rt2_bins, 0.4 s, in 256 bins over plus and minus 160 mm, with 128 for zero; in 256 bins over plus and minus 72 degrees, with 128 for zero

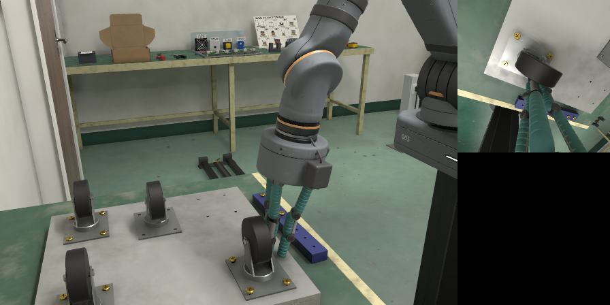R 529 127 827, 15 -4 -99, 95 -28 16, 20. Base. Camera 754 652 1215, -26 -90 -36, -96 29 -2

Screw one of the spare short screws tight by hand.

0 128 127 128 128 128 137 216 128 128 128
